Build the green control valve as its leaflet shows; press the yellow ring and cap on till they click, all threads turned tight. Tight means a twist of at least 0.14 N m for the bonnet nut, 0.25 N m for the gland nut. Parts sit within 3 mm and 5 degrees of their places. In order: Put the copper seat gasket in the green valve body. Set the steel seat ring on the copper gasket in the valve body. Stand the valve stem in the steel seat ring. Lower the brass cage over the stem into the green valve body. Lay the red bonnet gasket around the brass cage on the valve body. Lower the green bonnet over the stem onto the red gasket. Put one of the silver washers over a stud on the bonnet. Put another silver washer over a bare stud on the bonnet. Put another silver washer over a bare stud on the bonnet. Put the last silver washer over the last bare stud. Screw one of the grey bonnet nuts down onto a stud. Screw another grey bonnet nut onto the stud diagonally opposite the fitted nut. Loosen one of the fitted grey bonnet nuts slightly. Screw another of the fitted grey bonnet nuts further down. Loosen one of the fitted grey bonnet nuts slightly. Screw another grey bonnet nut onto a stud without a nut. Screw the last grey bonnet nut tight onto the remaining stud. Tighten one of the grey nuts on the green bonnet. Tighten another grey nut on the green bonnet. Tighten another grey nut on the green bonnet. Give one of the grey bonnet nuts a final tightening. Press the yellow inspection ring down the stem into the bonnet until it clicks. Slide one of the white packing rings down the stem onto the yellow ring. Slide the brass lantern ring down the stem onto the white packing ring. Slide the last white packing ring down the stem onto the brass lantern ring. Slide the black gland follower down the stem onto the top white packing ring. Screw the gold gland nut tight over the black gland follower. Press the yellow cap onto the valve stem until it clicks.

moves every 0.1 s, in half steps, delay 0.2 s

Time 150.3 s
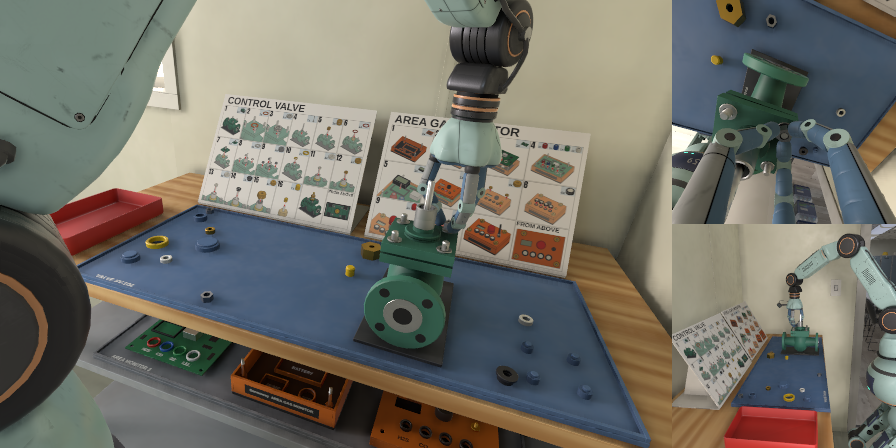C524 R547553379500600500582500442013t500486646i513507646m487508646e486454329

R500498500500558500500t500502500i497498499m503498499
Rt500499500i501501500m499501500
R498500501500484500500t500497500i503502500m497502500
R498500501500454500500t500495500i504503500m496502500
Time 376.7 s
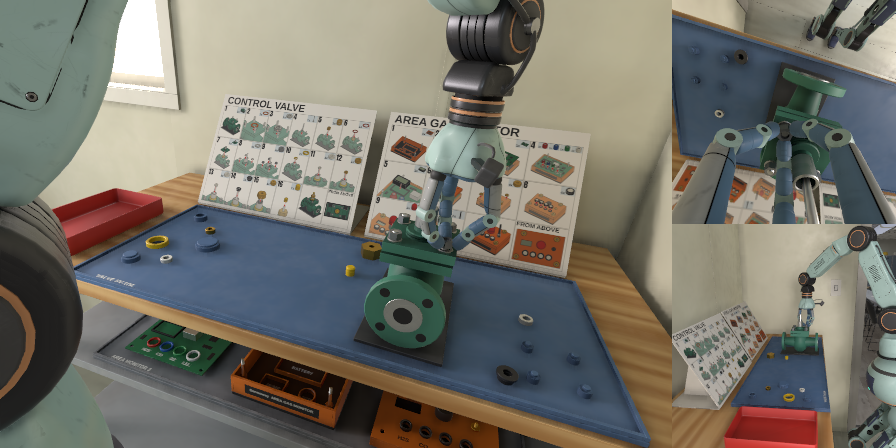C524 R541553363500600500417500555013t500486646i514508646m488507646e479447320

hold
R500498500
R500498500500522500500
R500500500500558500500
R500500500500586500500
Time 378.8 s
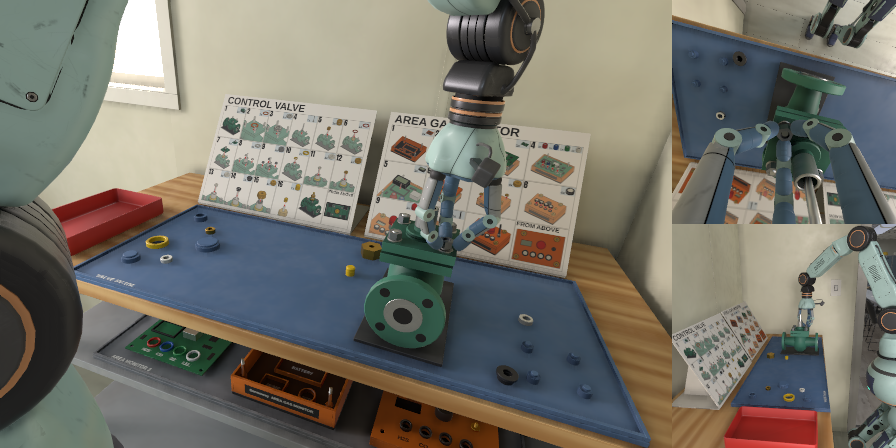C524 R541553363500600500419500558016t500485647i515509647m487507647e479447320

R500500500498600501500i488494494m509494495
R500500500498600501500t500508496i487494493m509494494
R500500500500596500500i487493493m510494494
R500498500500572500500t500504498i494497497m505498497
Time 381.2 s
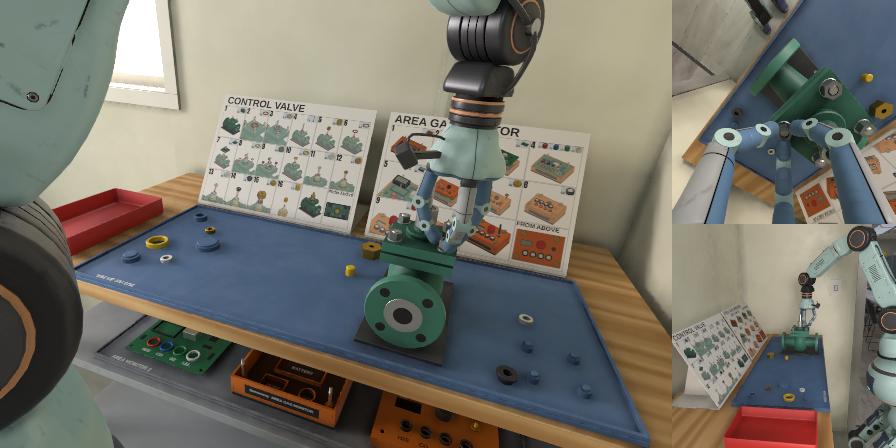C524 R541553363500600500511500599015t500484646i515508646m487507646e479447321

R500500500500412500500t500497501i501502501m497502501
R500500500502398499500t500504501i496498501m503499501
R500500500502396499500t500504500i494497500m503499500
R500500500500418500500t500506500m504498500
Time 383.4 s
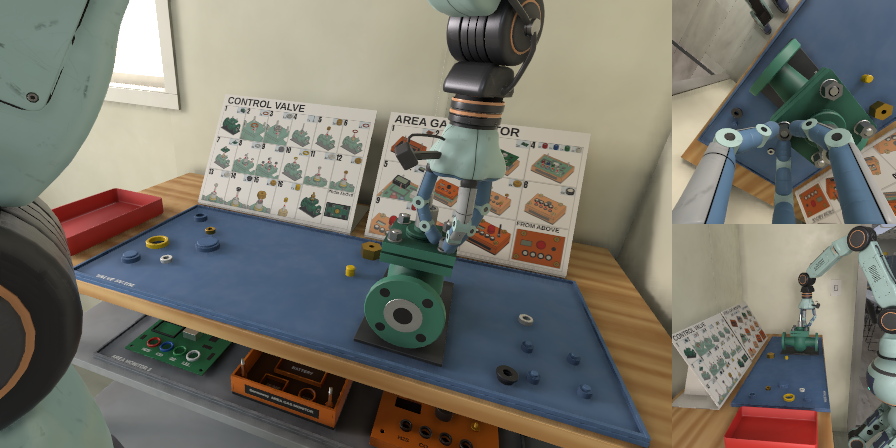C524 R541553363500600500511500599014t500485646i514508647m487507646e479447321

R500500500502418499500t500493500i504503500
R499500498500400500500t500504500i496498500m503499501
R500500500500396500500t500505500i496498500m503498501
R500500500500406500500i496497500
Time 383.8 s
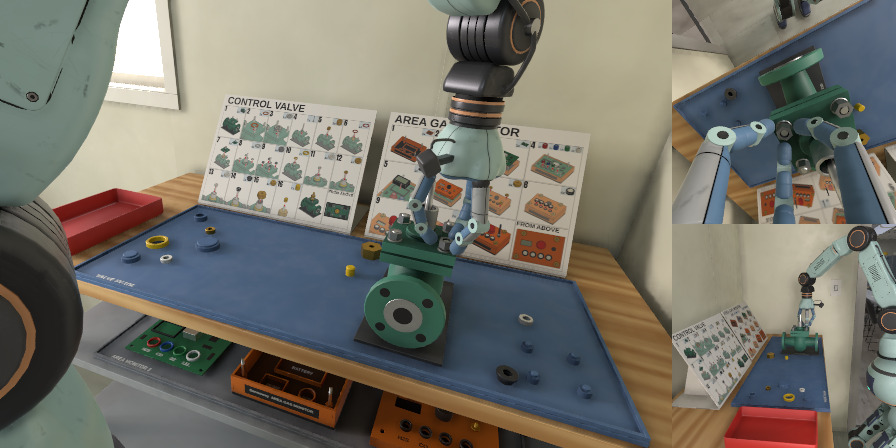C524 R541553363500600501464500593026t500479646i519511647m482510646e479447320

R500500500500438500500t500505500i500499500m505497500
R500500500500480500500t500503499i495497498m504497498
R500500500500534500500t500506497i490495495m509495495
R500500500500576500500i490494494
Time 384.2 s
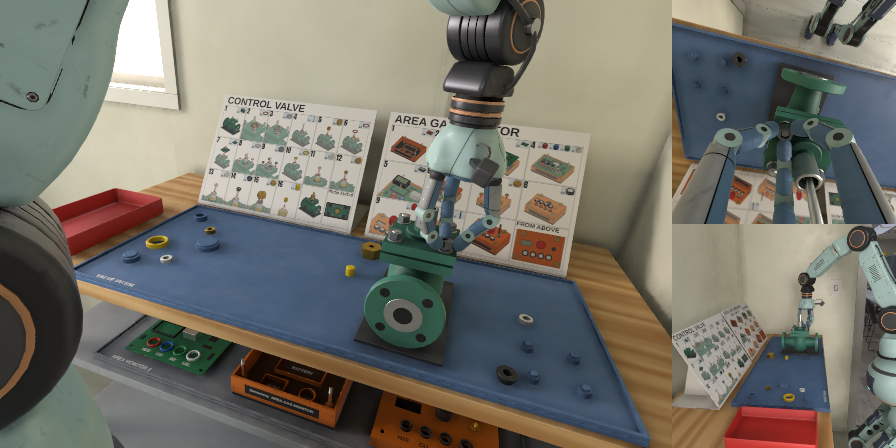C524 R541553363500600500420500560016t500485647i515509647m486508647e479447321

R500500500500596500500t500506497i490495495m508495495
R500500500500600500500t500507496i489495494m509495494
R500498500498596501500t500508496i488494494m510494494
R500498500498580501500t500505498i493496497m506497497
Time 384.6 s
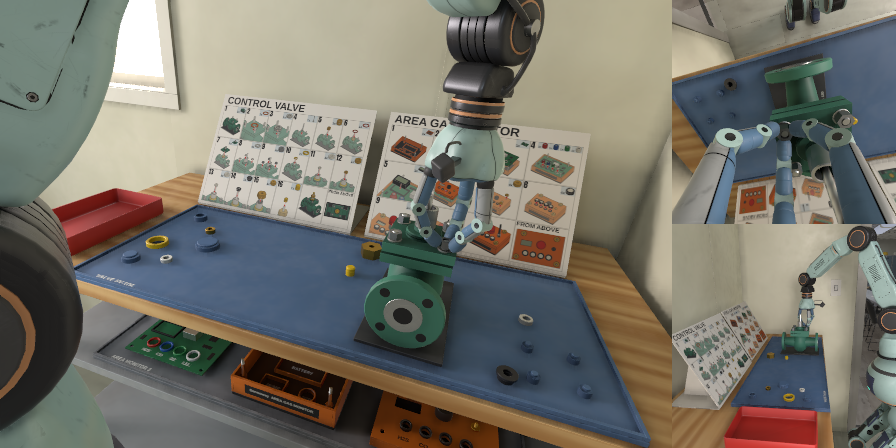C524 R541553363500600500464500593013t500486646i514507646m488507646e479447320

R501500502500546500500t500501500i499499500m501499500
R501498502500510500500t500498500i502501500m498501500
R500500500500476500500t500496500i503502500m497502500
R500500500502444499500t500493500i505504500m494504500
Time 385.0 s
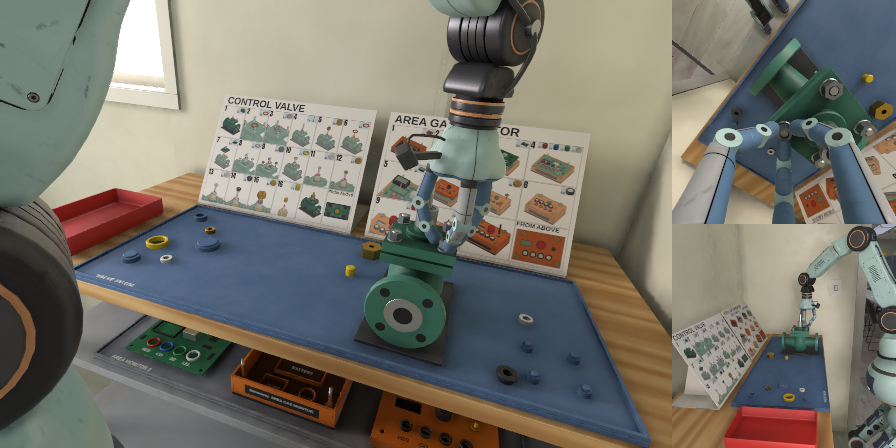C524 R541553363500600500511500599014t500485646i515507646m488507646e479447321

R500500500502418499500m494504501
R500500500500402500500t500504500i496499500m503499501
R500500500500396500500t500505500i494497500m503498500
R500500500500408500500t500505500i496498500m504497500
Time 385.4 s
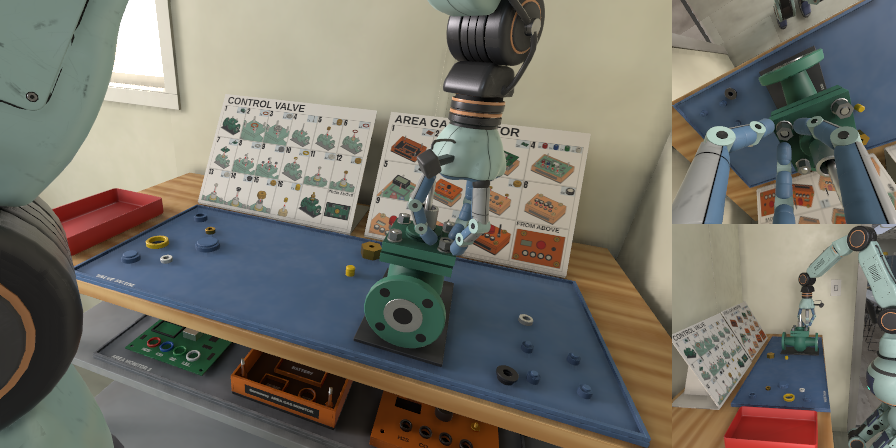C524 R542553363500600501472500596026t500479646i519510646m483510646e479447320

R500500500500438500500t500505500i501500500m505497500
R500500500500480500500t500501499i497498498m502499499
R500500500500534500500t500504498i492496497m506497497
R500500500500576500500t500506496i489494495m509495494
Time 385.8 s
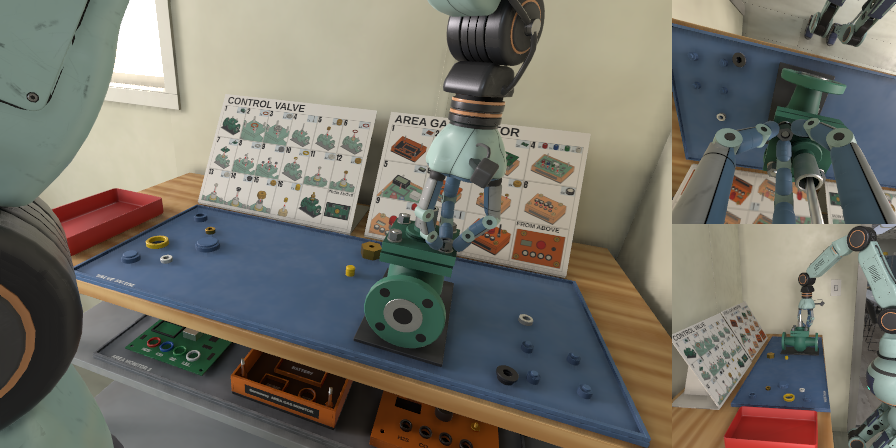C524 R541553363500600500419500559016t500485647i516509647m487507647e479447321

R500500500500594500500
R500500500500600500500t500507497i489495495m509494495
R500500500498598501500t500508496i488494494m510494494
R500498500498580501500t500505498i493496497m506496497
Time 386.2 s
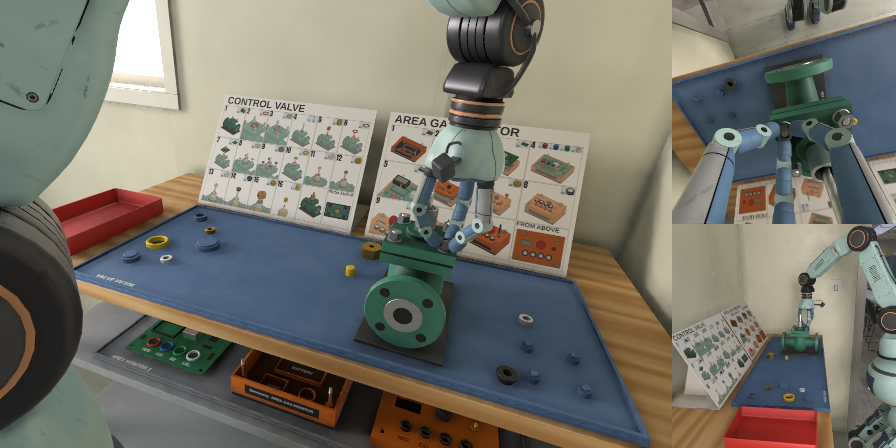C524 R541553363500600500455500589013t500486645i514508646m488507646e479447321

R501500502500546500500t500501500i499499500m501500500
R501500502500510500500t500498500i502501500m499502500
R500500500500476500500t500497500i503503500m497503500
R500500500500444500500t500495500i505504500m494504500
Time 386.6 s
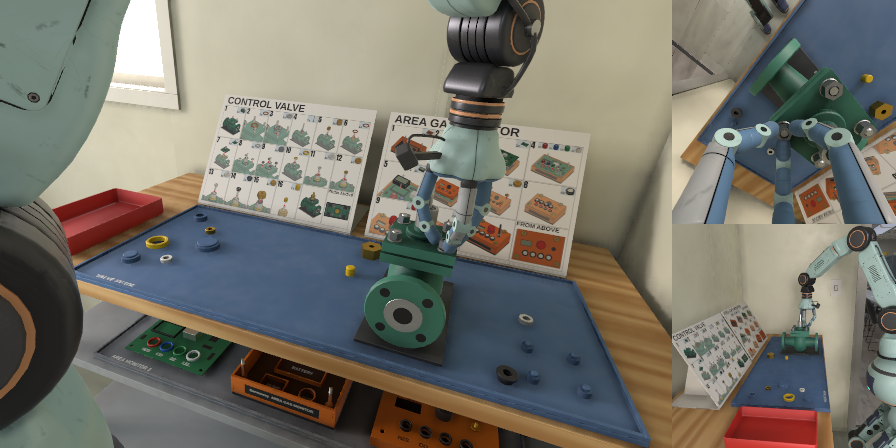C524 R541553363500600500511500599015t500485646i515507647m487506646e479447321

R500500500502418499500t500494500
R500500500502402499500t500504501i496498501m503498501
R500500500500396500500t500504500i496498500m503498500
R500500500500406500500t500505500i495497500m504498500
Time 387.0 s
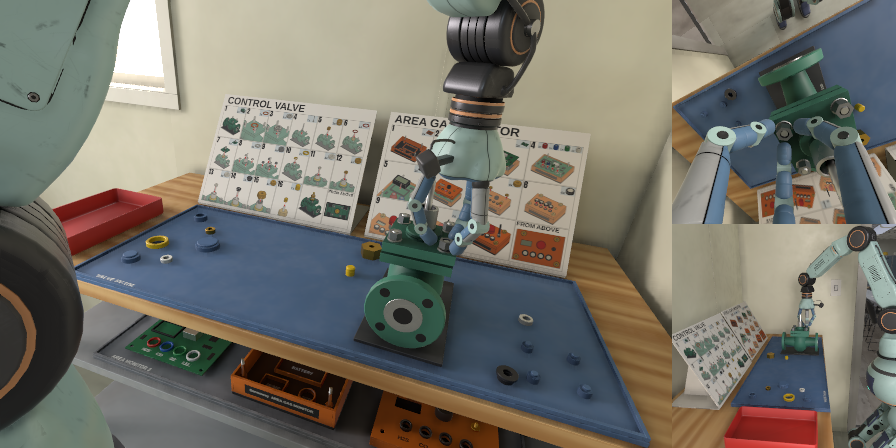C524 R541553363500600501464500593026t500479646i519511647m482510646e479447321

R500500500500436500500t500505500i499499499m504498500
R500500500500466500500t500503499i495497498m504498499
Rt500506497i490494495m508495496
Rt500506496i489494494m509495494
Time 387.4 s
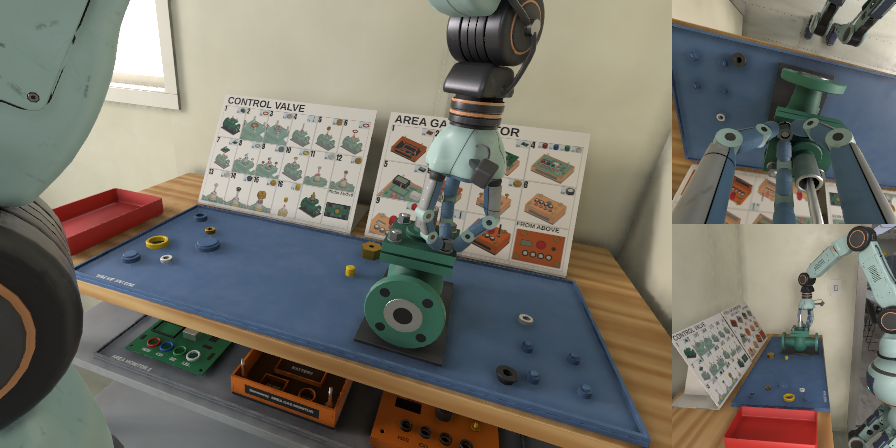C524 R541553363500600500418500558016t500486647i515509647m487508647e479447321

R500500500500500500500i491495495m508496495
hold
hold
R500498500500538500500
R500498500500576500500
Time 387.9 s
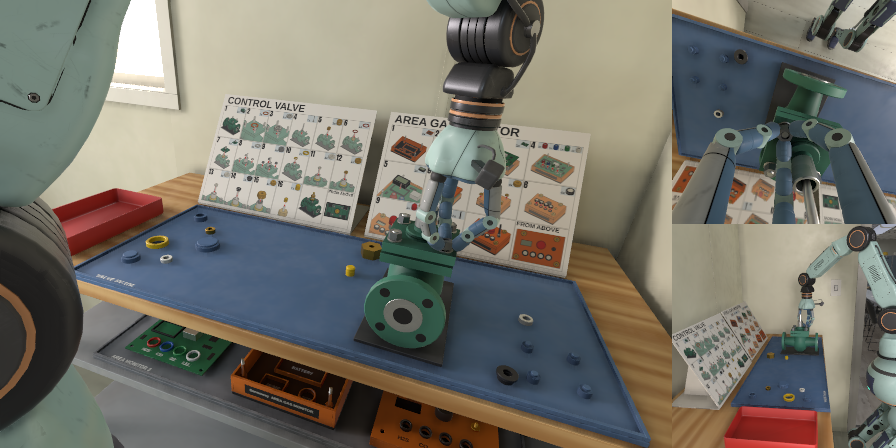C524 R541553363500600500416500555013t500486646i514508646m488507646e479447321

R500498500500594500500
R500498500500600500500t500507497i489495495m509495495
R500498500498600501500t500508496i488494494m510494494
R501498502498590501500t500507497i490495495m508495496
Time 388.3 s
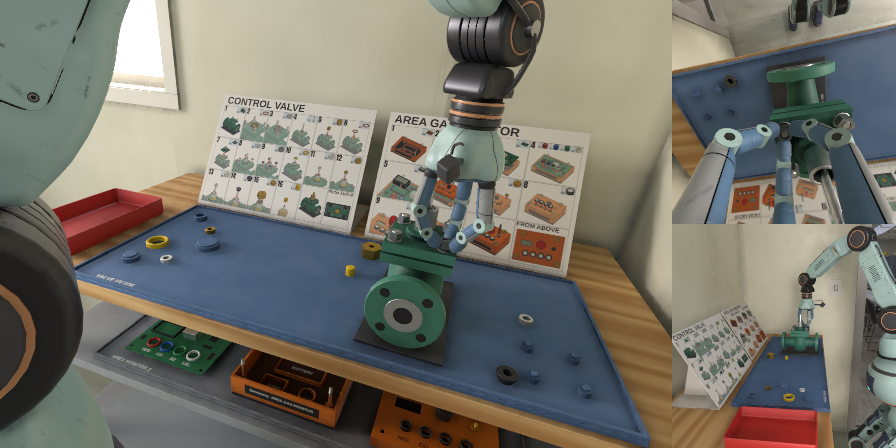C524 R541553363500600500459500591013t500486646i514507646m488507645e479447321

R501498502500556500500t500502499i497498499m503499499
Rt500499500i501501500m499501500
R500500500500484500500t500497500i503502500m497502500
R500500500500454500500t500496500i504503500m495503500
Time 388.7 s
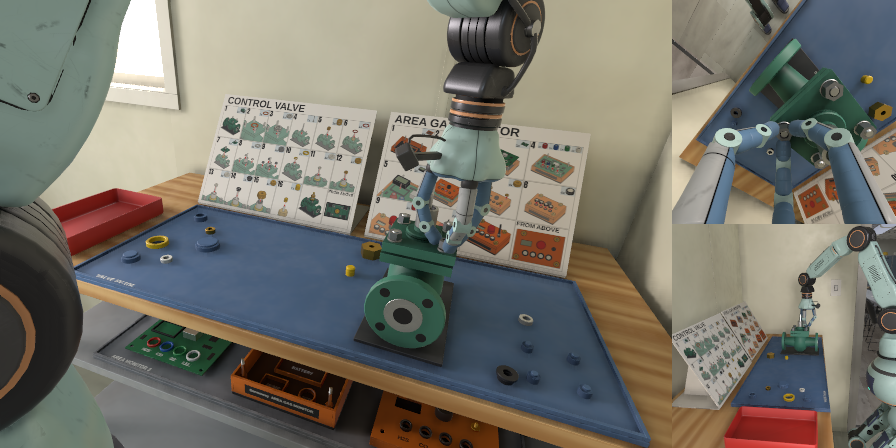C524 R541553363500600500511500599014t500485646i514507646m488506646e479447321

R500500500500426500500t500494500i505504500m494504501
R500500500502404499500t500504500i496499500m502499501
R500500500502396499500t500504500i496498500m503499500
R500500500500402500500m504498500
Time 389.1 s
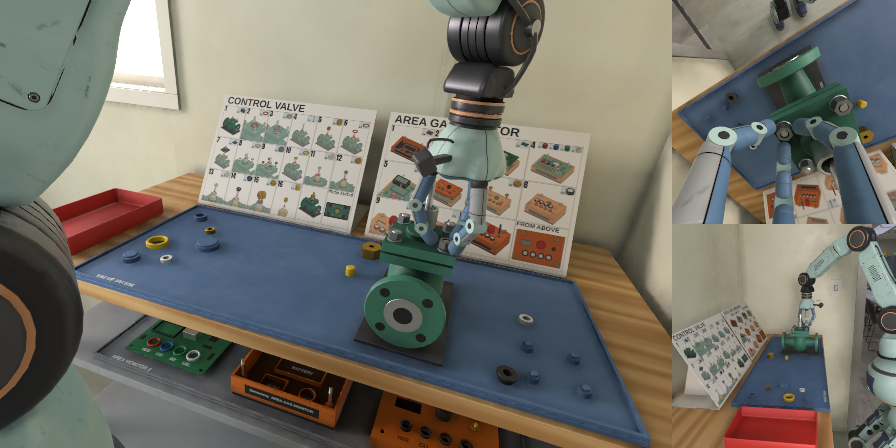C524 R541553363500600500469500595025t500480646i519510646m483510646e479447321

R500500500500428500500t500499500i500499500m504498500
R500500500500464500500t500499500m504498500
R500500500500520500500t500503499i495497498m504498498
R500500500500566500500t500508497i489494495m508495495
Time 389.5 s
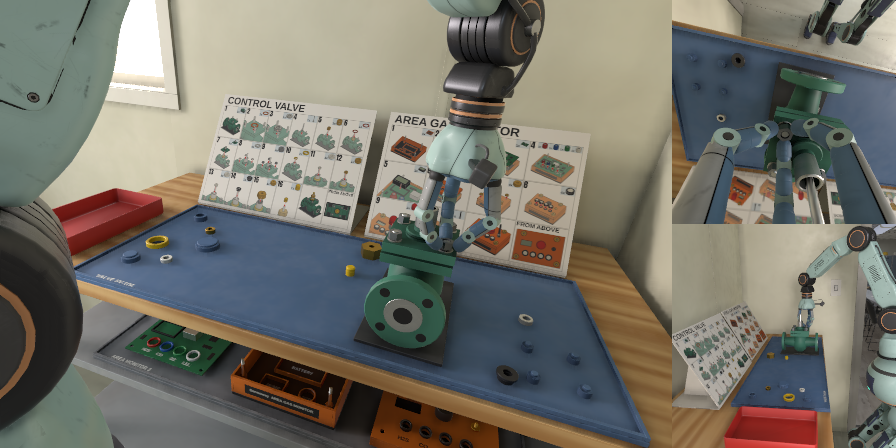C524 R541553363500600500419500559017t500483646i516509647m487508647e479447321

R500500500500592500500t500511495i485492492m512493492
R500500500498600501500
R500500500498600501500
R500498500500588500500t500507497i490495495m508495495
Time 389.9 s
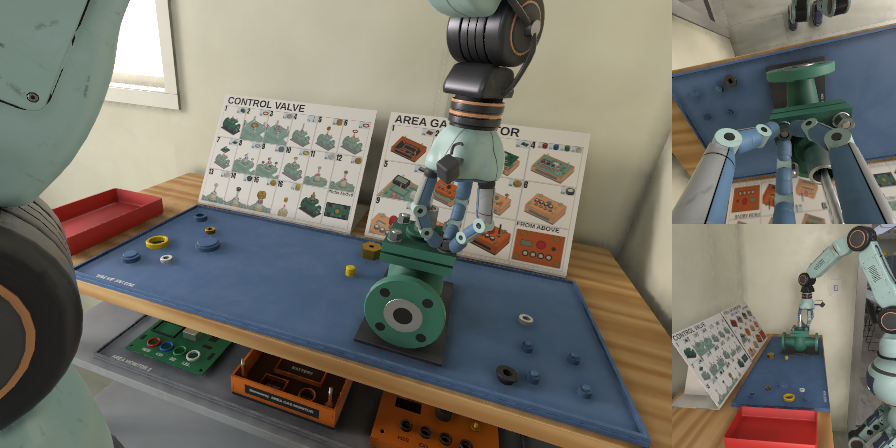C524 R541553363500600500459500591013t500486646i514507646m488507646e479447321

R500498500500556500500t500502499i497498499m503499499
R500500500500520500500t500499500i501501500m499501500
R501500502500486500500t500497500i503502500m497502500
R500500500500454500500t500495500i504503500m496503500
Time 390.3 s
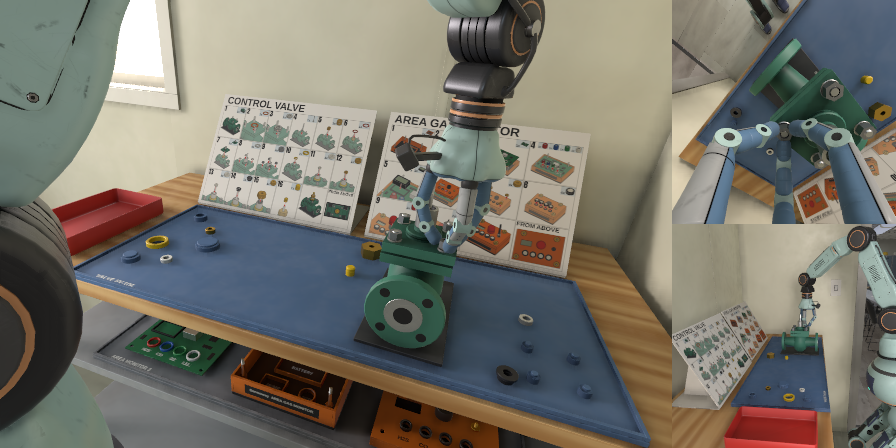C524 R541553363500600500510500599014t500485646i514507646m488507646e479447321

R500500500500424500500t500493500i505504500m494504500
R500500500500404500500t500503501i496499500m502499501
R500500500502398499500t500504501i496498500m502498501
R500500500502400499500
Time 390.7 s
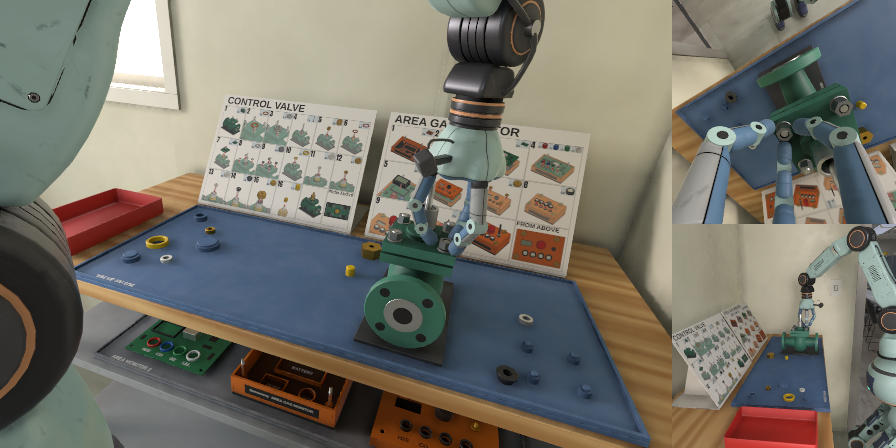C524 R541553363500600500469500595025t500479646i519510646m483510646e479447321

R500500500500428500500t500505500i500500499m504497500
R500500500500466500500t500504498i495497498m505498498
R500500500500518500500t500507496i490494495m509495495
R500500500500566500500t500508495i488493494m511494493
